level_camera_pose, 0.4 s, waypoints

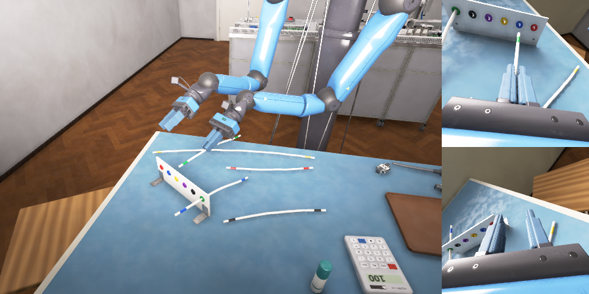R -188 475 761, -64 42 -64, -55 34 77, 36. L -48 533 718, -62 46 -64, -72 0 70, 6. Camera 1347, 0 60 80, 100 0 0
R453619440436542436445534577036 L488633429438546436428500570006

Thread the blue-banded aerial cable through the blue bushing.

R459619434 L494630424438548437428500570000
